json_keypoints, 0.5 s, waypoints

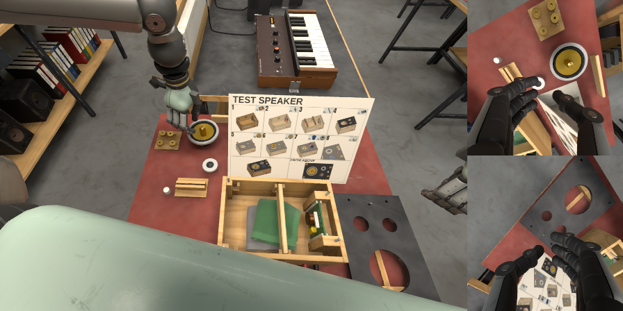R 395 -399 1045, 0 1 -100, -86 51 0, 11, tips 0 -11 145, 23 18 146, 0 18 147, -23 18 146. L 494 238 1006, 2 -1 -100, 95 -30 2, 23, tips 0 21 144, 23 -20 146, 0 -19 146, -23 -20 147. Base. Camera 122 15 1474, 52 12 -85, 23 -97 0
{"right": {"points": [394.0, -399.3, 1164.7, 408.1, -406.5, 1044.8, 381.0, -390.6, 1044.7], "thumb": [0.0, -10.9, 144.7], "index": [23.0, 17.6, 146.4], "middle": [0.0, 18.1, 146.6], "ring": [-23.0, 17.9, 146.5]}, "left": {"points": [491.9, 239.3, 1125.7, 514.8, 231.5, 1006.2, 473.8, 244.2, 1005.2], "thumb": [0.0, 21.3, 144.5], "index": [23.0, -19.9, 146.4], "middle": [0.0, -19.3, 146.1], "ring": [-23.0, -19.6, 146.8]}, "base": [0.0, 0.0, 0.000]}

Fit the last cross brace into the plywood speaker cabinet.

{"right": {"points": [393.7, -398.7, 1165.0, 407.8, -405.9, 1045.0, 381.0, -390.1, 1045.0], "thumb": [0.0, -10.8, 144.7], "index": [23.0, 18.2, 146.0], "middle": [0.0, 18.2, 146.3], "ring": [-23.0, 18.0, 146.1]}, "left": {"points": [605.7, 258.0, 1057.9, 652.2, 252.1, 945.4, 610.5, 244.9, 936.8], "thumb": [0.0, 21.8, 144.3], "index": [23.0, -19.4, 146.3], "middle": [0.0, -19.5, 146.1], "ring": [-23.0, -19.5, 146.8]}}
